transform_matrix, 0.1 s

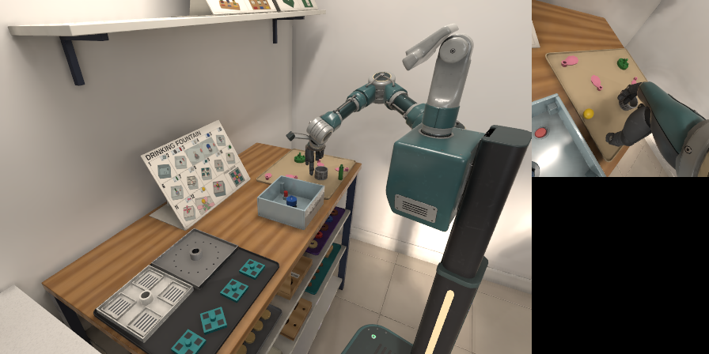R 500 -99 993, 0 1 -100, 66 -75 -1, 72, tips 15 3 124, 24 90 125, 6 90 125, -10 41 66, -22 39 59. Base. Camera -139 830 1565, 61 -63 -48, -73 -68 -3
matrix: 0.750 0.662 -0.003 0.500 0.662 -0.750 0.006 -0.099 0.002 -0.007 -1.000 0.993; gripper: 0.072; thumb: 0.015 0.003 0.124; index: 0.024 0.090 0.125; middle: 0.006 0.090 0.125; ring: -0.010 0.041 0.066; little: -0.022 0.039 0.059
base: 0.000 0.000 0.000

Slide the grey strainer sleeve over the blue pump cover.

matrix: 0.747 0.664 0.001 0.511 0.664 -0.747 -0.001 -0.153 0.000 0.002 -1.000 0.986; little: -0.021 0.039 0.059
